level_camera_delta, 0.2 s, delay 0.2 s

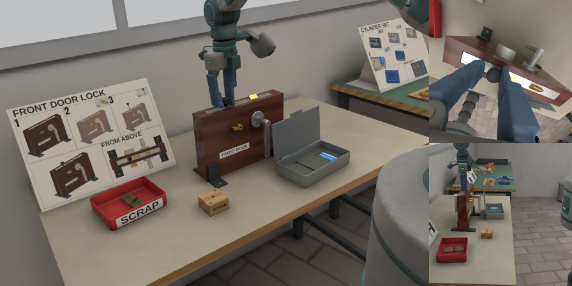R 14 374 1034, 2 100 -1, 75 0 66, 31. Camera 1379, -3 44 90, 100 7 0

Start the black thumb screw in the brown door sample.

R496500504500449501500
